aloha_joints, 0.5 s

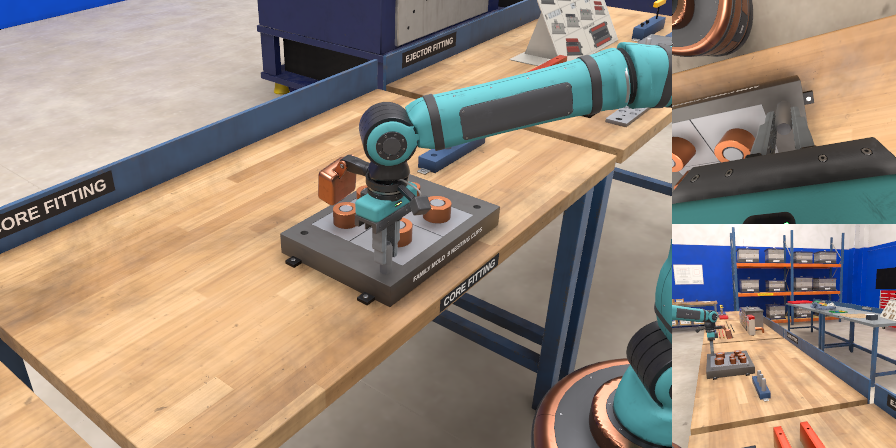R joints -45 -1 103 0 78 46, 470 411 943, 0 0 -100, 1 100 0, 21. Camera -150 1231 1619, 57 -64 -51, -75 -66 -2
[-0.789, -0.023, 1.798, -0.004, 1.364, 0.800, 0.19]

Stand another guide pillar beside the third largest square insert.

[-0.789, -0.027, 1.761, -0.004, 1.406, 0.799, 0.29]
